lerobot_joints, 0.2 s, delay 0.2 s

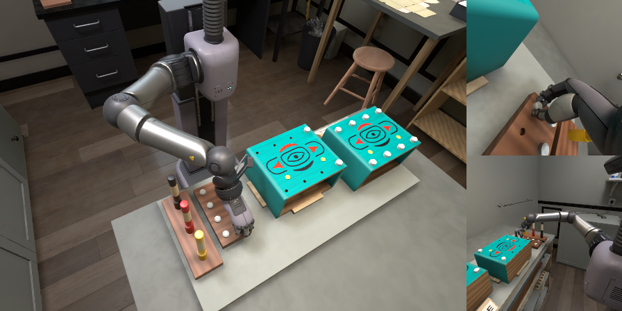R joints 111 52 71 91 -101 -59 43, 601 -204 60, 0 0 -100, 100 0 0, 13, tips 12 27 105, 20 52 106, 5 51 106, -8 34 55. Torso joints 708. Base. Camera 800 -374 708, -50 33 -80, 49 87 4
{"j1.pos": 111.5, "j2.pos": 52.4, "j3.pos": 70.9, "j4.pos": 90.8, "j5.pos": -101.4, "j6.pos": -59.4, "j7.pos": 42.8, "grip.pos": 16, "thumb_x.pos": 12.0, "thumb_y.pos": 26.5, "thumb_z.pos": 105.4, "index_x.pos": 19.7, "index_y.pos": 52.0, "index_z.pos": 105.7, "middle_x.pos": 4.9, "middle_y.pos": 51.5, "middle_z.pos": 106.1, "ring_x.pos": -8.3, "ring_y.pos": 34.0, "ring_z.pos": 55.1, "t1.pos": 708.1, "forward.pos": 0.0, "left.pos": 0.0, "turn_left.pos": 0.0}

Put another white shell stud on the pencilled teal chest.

{"j1.pos": 112.3, "j2.pos": 52.2, "j3.pos": 71.2, "j4.pos": 90.4, "j5.pos": -100.4, "j6.pos": -60.3, "j7.pos": 42.2, "grip.pos": 0, "thumb_x.pos": 13.1, "thumb_y.pos": 37.9, "thumb_z.pos": 102.1, "index_x.pos": 19.5, "index_y.pos": 46.9, "index_z.pos": 104.4, "middle_x.pos": 4.9, "middle_y.pos": 46.6, "middle_z.pos": 104.2, "ring_x.pos": -8.3, "ring_y.pos": 34.0, "ring_z.pos": 52.1, "t1.pos": 707.8, "forward.pos": -0.1, "left.pos": 0.1, "turn_left.pos": 0.0}
